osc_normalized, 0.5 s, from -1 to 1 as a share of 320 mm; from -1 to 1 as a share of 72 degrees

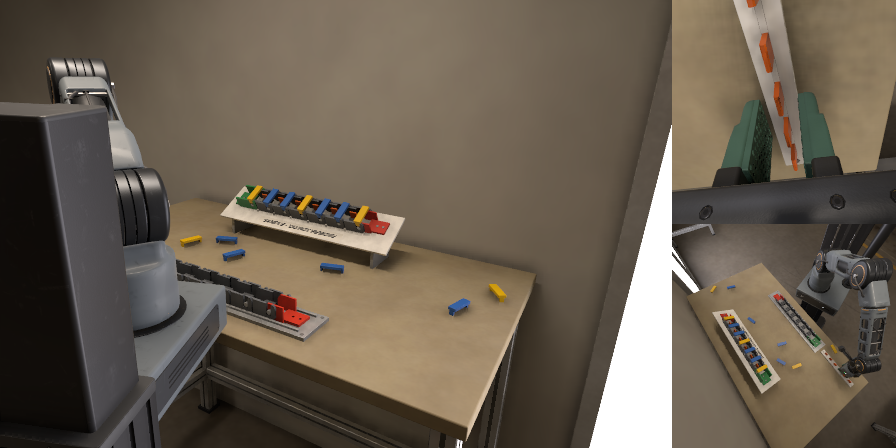R 476 374 55, 0 -1 -100, -93 37 0, 23. Base. Camera -558 -397 489, 94 13 -33, 15 -99 3

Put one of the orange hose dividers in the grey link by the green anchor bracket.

[0.002, -0.005, -0.023, 0.003, 0.003, 0.004, 0.51, 0.000, 0.000, 0.000]
